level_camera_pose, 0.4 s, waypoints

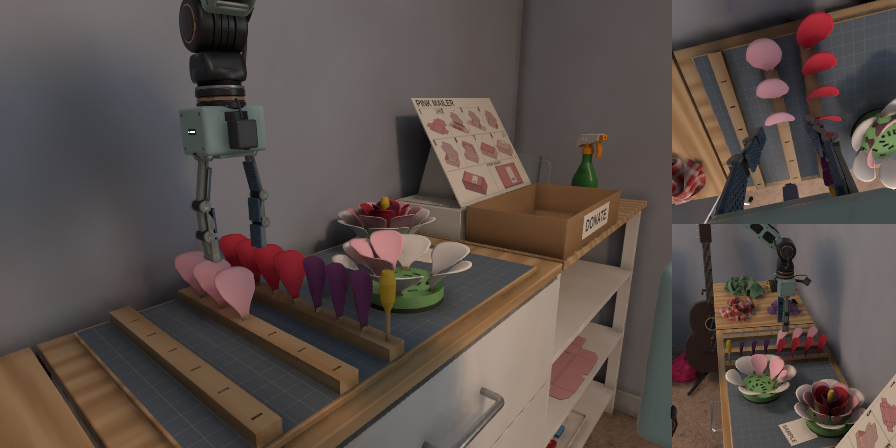R -148 168 592, 1 100 -1, 67 0 75, 66. Base. Camera 1108, -1 25 97, 100 3 0
R463542398501600499567500575066 B500500500

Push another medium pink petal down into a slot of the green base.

R460544398501600500570500571066
